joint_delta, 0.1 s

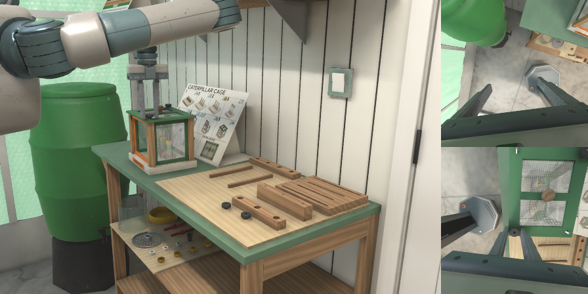R joints 106 35 -104 120 -81 79 -153, 507 -135 213, 0 0 -100, 82 -58 0, 34. L joints 110 78 -83 128 -69 108 -127, 397 420 338, 0 0 -100, 0 -100 0, 128. Torso joints 782. Base. Camera -484 -1012 456, 83 50 -26, 52 -86 0

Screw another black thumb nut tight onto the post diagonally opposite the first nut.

R498501503501499502470500 B500500500
